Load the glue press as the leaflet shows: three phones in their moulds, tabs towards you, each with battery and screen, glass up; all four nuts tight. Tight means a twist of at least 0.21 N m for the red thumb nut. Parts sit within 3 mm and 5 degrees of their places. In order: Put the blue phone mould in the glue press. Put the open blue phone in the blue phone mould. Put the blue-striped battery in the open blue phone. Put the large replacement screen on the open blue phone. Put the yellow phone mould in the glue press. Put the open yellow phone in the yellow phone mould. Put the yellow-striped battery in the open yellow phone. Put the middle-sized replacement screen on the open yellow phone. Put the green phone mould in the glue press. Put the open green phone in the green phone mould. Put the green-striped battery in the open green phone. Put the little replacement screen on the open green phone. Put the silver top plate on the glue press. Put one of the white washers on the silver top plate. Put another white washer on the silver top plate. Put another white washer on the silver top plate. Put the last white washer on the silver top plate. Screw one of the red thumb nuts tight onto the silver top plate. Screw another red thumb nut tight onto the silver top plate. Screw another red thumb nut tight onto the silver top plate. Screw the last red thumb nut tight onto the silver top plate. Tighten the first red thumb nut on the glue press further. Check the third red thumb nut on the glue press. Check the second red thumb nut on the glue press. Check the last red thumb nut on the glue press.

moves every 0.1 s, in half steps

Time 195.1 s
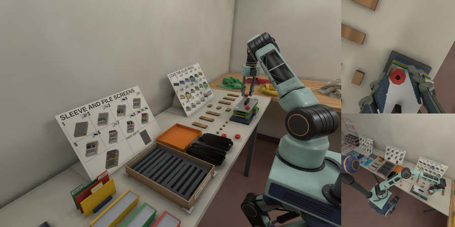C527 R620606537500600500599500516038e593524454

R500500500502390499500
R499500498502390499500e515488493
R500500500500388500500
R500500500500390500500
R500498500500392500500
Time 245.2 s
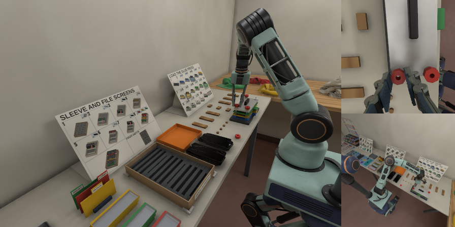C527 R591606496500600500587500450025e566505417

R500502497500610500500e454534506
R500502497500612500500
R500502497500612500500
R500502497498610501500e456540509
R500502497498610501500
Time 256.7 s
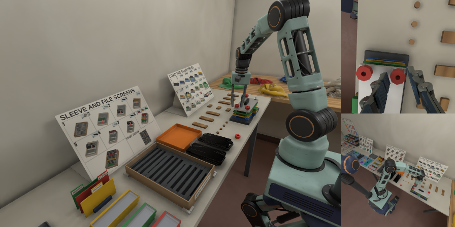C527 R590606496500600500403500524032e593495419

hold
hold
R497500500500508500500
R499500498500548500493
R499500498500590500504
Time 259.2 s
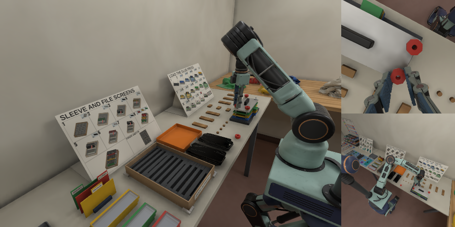C527 R590606496500600500500500400025e556513419

R500502500500612500500
R500502500500610500500
R499502498500612500500e466546509
R499502498500606500500
R499502498500566500500
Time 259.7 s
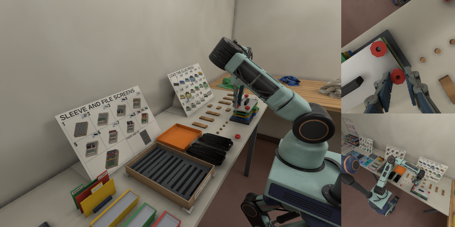C527 R590606496500600500416500445025e546525421

hold
R500502500500504500500
hold
R500502500500500500514
R499502498500500500513
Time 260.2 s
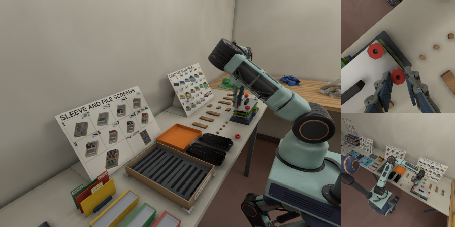C527 R590606496500600500414500449027e545526421

hold
hold
R503500500500492500500
R503500500500450500500e510486500
R500500500500408500500
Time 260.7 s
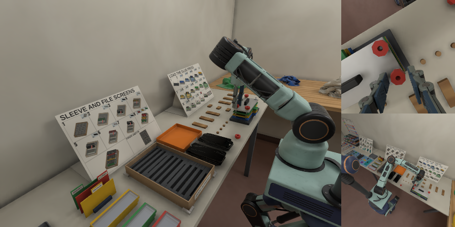C527 R591607496500600500430500428038e546524421

R500500500500390500500
R500498500500386500500
R500498500500386500500e535460493
R500500500502386499500
R498500501502386499500
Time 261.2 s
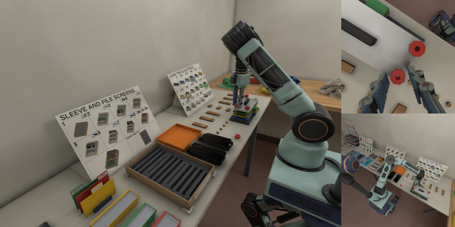C527 R590607496500600500530500405038e556513419

R500498500500384500500
R500498500499386498500e542470495
R500500500502386499500
R500500500500384500500
R501498502500386500500e541476501
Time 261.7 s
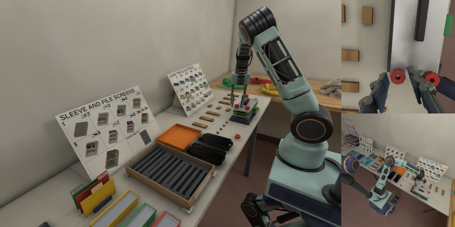C527 R591607496500600500596500473038e569504417

R498500501500386500500
R499500498500388500500
R500498500500386500500
R500498500502386499500e531486501
R500500500502388499500
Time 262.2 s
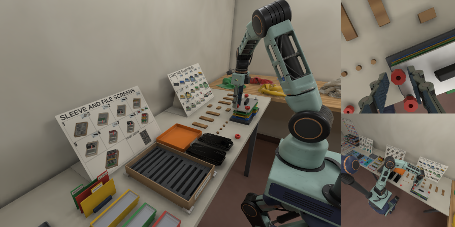C527 R590607496500600500561500580038e579499417

R500500500500394500500
R501500502500434500500
R500500500500476500482
hold
hold
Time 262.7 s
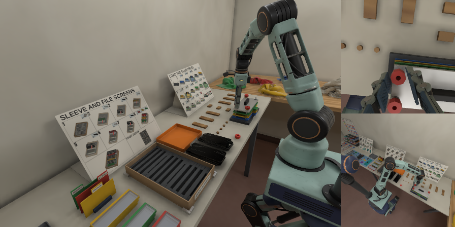C527 R590607496500600500524500597027e584497418

hold
hold
hold
R500500500500508500493
R500500500500546500504
R500500500500588500500e472510497
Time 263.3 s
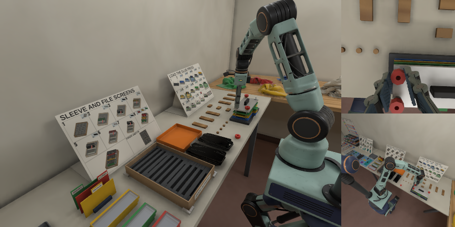C527 R590607496500600500538500592025e583497418

R500500500500606500500
R500500500500610500500
R500500500500612500500
R499500498500610500500e459518499
R499502498498610501500
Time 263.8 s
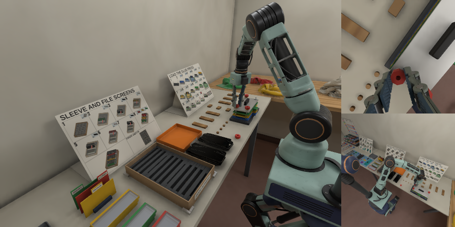C527 R591607496501600500599499516025e573501417

R499502498500612503500
R499502498501610502500e456526502
R499502498500612500500
R499502498498610501500
R499502498498610501500e458534505
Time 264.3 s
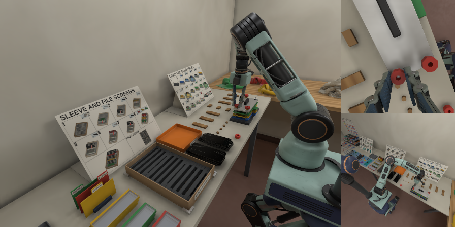C527 R591607496500600500563500422025e562508418

R499502498500612500500
R497502500500606500500
R497502500500586500500e467534506
R497502500500568500500
R497502500500560500500
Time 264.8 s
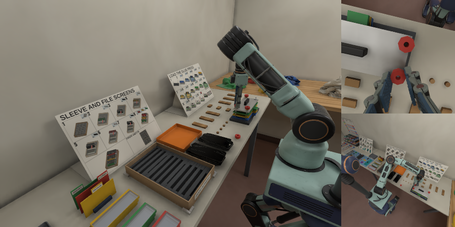C527 R590607496500600500481500402026e552517419

R500502500500552500500
R502502499498534501490
R503502498500514500515
R502502499500504500511
hold
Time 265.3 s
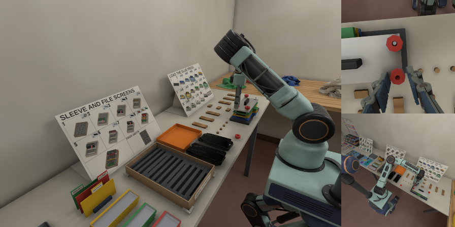C527 R590607496500600500457500410038e550519420

hold
hold
hold
R500478500500498500500
R500458497500492500500e506486488
R495448478500468500500e511470469
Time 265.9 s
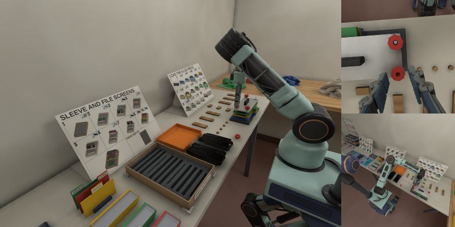C527 R590602496500600500459500409038e551518418

R488452456500442500503e518452442
R483466420500422500500e524438407
R474484393499414498497
R471494383499414498500
R474500386499418498500e534460382
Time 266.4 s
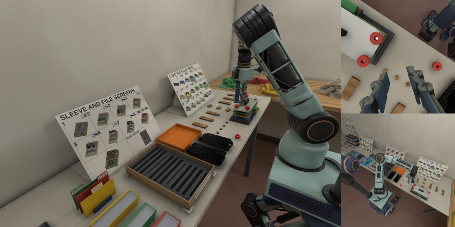C527 R585595473500600501528501404036e559502392

R475512387499414498500e533474390
R474524396499410498500e543478403
R480548416497408500500e556476438
R487572439496408498500e562472482
R493584465498418497500e564468526
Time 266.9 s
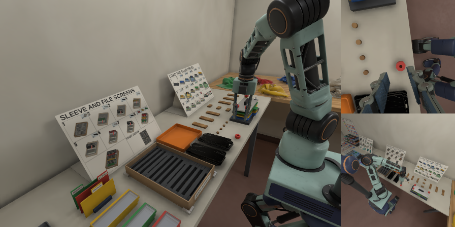C527 R579605448500600501591500459036e572495371

R496582485499434498500e557472557
R498564497498452501500e541482559
R498540501501468502500e522492541
R500520500501484502500
R500508500
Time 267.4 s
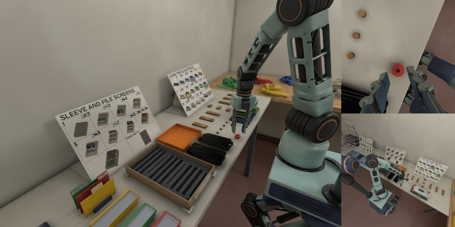C527 R578620447500600500600500499036e581490382

R500502500500500500500
hold
hold
R500508500500508500500
R500518503500516500500
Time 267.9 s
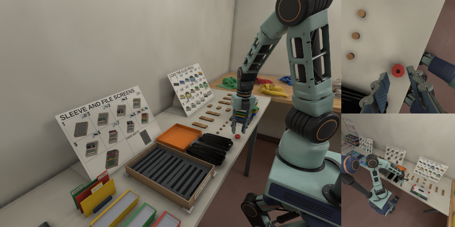C527 R578621447500600500600500498036e580490383

R500524503500516500500
R501526502500510500500
R500524500500506500500
R500518500
R500510500
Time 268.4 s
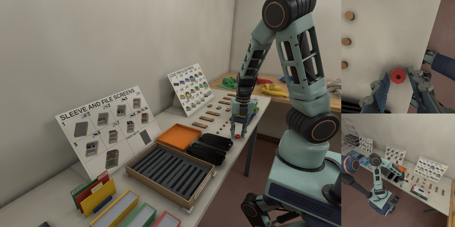C527 R578628447500600500599500488036e574493388

R500504500
hold
hold
R500500500500500500484
hold
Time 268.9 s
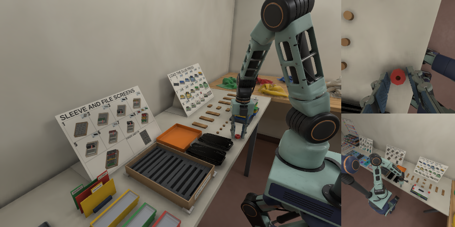C527 R578628447500600500599500488031e574493388

hold
hold
hold
R500500500500500500493
R500500500500500500504
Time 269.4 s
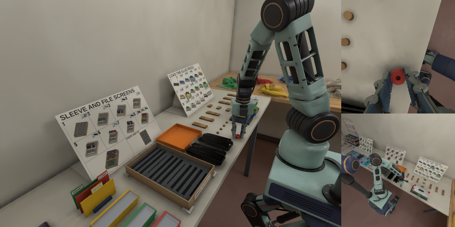C527 R578628447500600500599500488025e574493388

hold
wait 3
R500482500
R500462500
R499440498
R499426498e535488444
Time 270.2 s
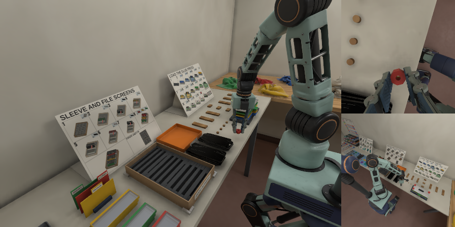C527 R578618447500600500599500488025e580490382

R507412509e512498445
R519402528e481510454
R536414553e482506499
R552434579
R556456584500498500500
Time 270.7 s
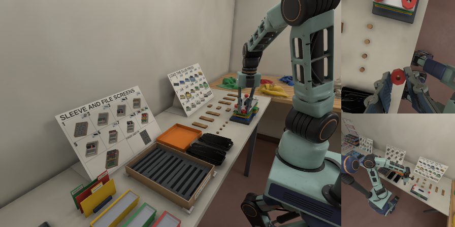C527 R587597460500600499599500488025e582490379

R547470570500496500500
R537476557502496499500
R533478555502494499500
R533482555502478499500
R537486560502462499500
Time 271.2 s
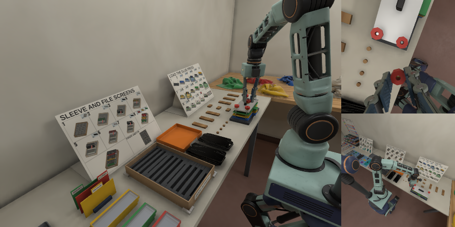C527 R597591476500600499600500502025e590489393

R539488559503456500500
R540492560503442500500
R542498563502422499500
R545500567502410499500
R545500567502408499500
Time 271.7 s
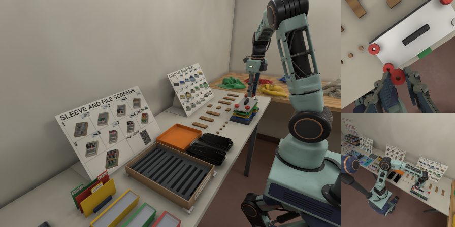C527 R609589493500600500577500564025e587493410

R545500567502408499500
R542500566502408499500
R542500566503408500500e518526562
R544500565503408500500
R545502567502406499500
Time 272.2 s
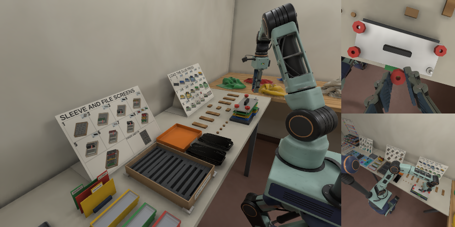C527 R621589511500600499500501600025e592501429

R544500565502408499500
R540504560503408500500
R538514554503410500500
R525526539503422500500
R512536519502436499500e512516519
